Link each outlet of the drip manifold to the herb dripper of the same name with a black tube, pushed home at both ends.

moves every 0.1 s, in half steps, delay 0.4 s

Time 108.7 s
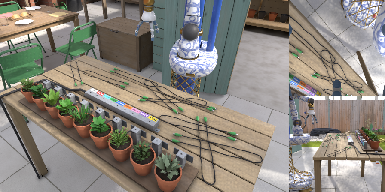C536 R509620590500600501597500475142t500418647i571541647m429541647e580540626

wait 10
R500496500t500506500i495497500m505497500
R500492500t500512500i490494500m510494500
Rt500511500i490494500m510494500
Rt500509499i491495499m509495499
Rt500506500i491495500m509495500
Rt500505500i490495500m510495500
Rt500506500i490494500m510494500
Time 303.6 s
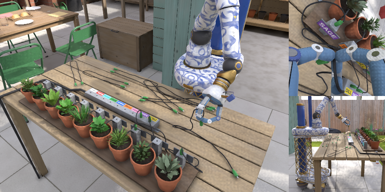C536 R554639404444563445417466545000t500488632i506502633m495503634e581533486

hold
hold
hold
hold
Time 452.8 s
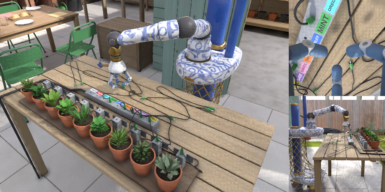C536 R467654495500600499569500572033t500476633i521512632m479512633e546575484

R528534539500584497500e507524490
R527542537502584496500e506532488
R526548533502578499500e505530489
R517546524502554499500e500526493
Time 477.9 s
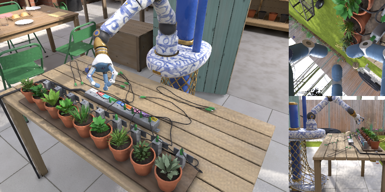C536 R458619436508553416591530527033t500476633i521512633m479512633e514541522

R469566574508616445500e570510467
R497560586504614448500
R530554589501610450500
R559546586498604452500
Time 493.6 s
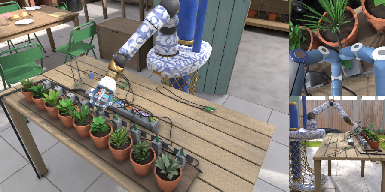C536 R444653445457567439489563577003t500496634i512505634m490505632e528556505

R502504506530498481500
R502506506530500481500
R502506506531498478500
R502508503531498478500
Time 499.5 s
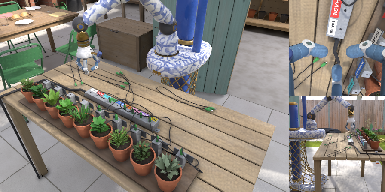C536 R423642510500600499423499437032t500476633i520512633m479512633e494543534

R465530567501424502500e463518534
R465532564501426502500
R465536562501426502500
R465542562501426502500
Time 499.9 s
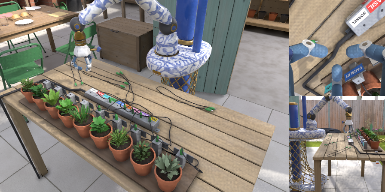C536 R415647528500600499477499403032t500476633i520512633m479512633e483544546

R467548563500426500500
R467554561500428500500
R470564554501434502500
R478562541501454502500
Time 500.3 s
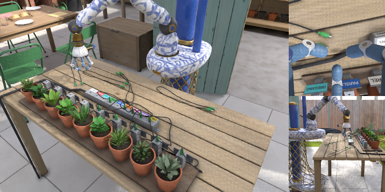C536 R408654540500600500526500403032t500476633i520512633m479512633e477548552

R487550524500480503500
R494530509
R500512503
R502502499500500500500
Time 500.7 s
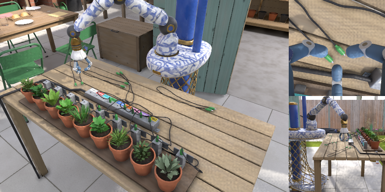C536 R402666553501600500572499431032t500476633i520512633m479512633e468557562

hold
hold
R500500500
R499500498
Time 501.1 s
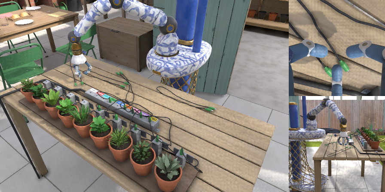C536 R400674557500600500578500437032t500476633i520512633m479512633e464561564

R499502491500502500500
R502504482
R502512472500506500500
R500522466500510500500
R499532471500508500500
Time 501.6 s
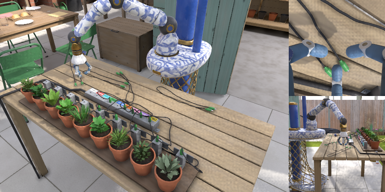C536 R400674556500600500578500437032t500476633i520512633m479512633e464561564

R500536483500506500500
R500530490500504500500
R499518496
R500508500
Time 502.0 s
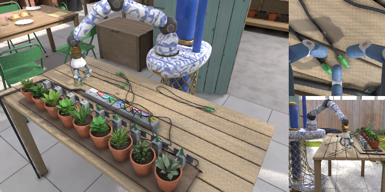C536 R400678550501600500575500433032t500476633i520512633m479512633e464564561

hold
hold
Rt500503500i498498500m503498500
Rt500504500i496497500m504497500
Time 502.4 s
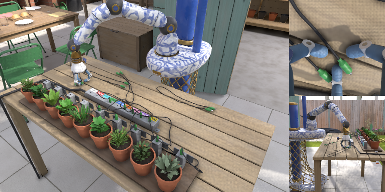C536 R400683548500600500573500432032t500476633i520512632m479512633e462568559

Rt500504500m504497500
Rt500504500i496498500m504497500
Ri496498500m504498500
Rt500503500i496498500m504498500
Rt500503500i496498500m504498500
Rt500504500i496498500m504498500
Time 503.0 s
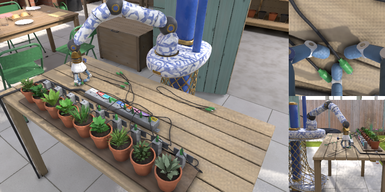C536 R400683548500600500573500432025t500480632i517510632m482510632e462568559

Rt500504500i496498500m504498500
Rt500504500i499499500m504498500
Rt500504500i501500500m504498500
Rt500504500m504498500
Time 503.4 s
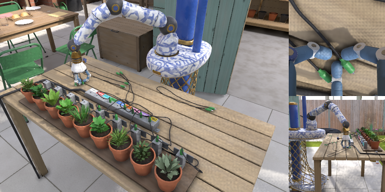C536 R400683548500600500573500432015t500484632i513508632m487507632e462568559

Rt500504500m500500501
Rt500504500m499501500
Rt500504500
Rt500504500
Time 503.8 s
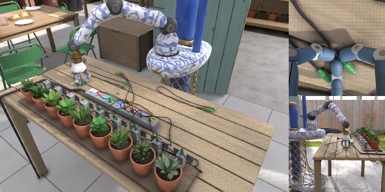C536 R400683548500600500573500432008t500488632i511507632m491505632e462568559

Rt500504500
Rt500505500
Rt500505500
Rt500505500
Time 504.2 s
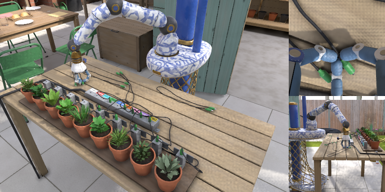C536 R400683548500600500573500432006t500492632i512508632m491505632e462568559

Rt500501499i498497499m503498499
Rt500503497i494495496m506495496
Rt500505496i492494495m508494495
Rm507495495
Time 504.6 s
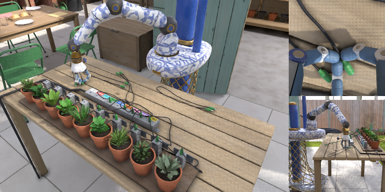C536 R400683548500600500573500432004t500497633i512509633m490506633e462568559

R500500500
R502494499
R502484499t500504497i495496496m506495496
R501470502t500503498i497497498m504497497
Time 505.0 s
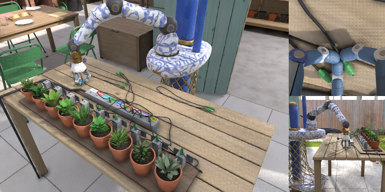C536 R400683548500600500573500432002t500497632i511507632m492506632e462568559

R500460503t500502498i497498498m503497498
R497456507
R497460507
R499476506i497498498
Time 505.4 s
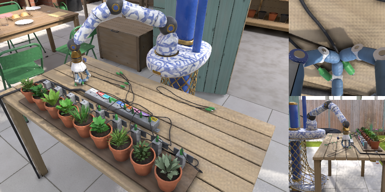C536 R400681548501600500573500432002t500497632i511507632m492506632e463566559

hold
R500498500
hold
hold
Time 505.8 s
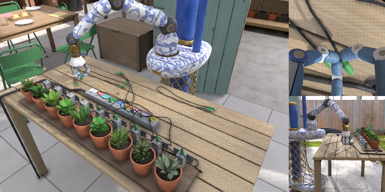C536 R399673549500600500573500432002t500496633i511507632m491505633e465562560

R500498500500502500500
R502482496498508501500
R503464490497518502500
R508454484492542506500e526460489
R511452477484568509500
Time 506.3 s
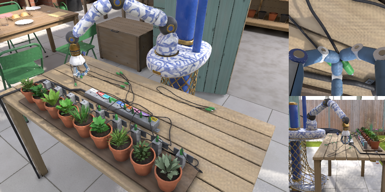C536 R399672549501600500573500432002t500496633i511507632m491505633e465561560

R512456472480580510500t500503498m504498497
R513462471477582506500t500504498i496497497m505497497
R515466470475582503500t500504497i495497497m505497496
R517468468473582500500t500505497i494496496m506496496
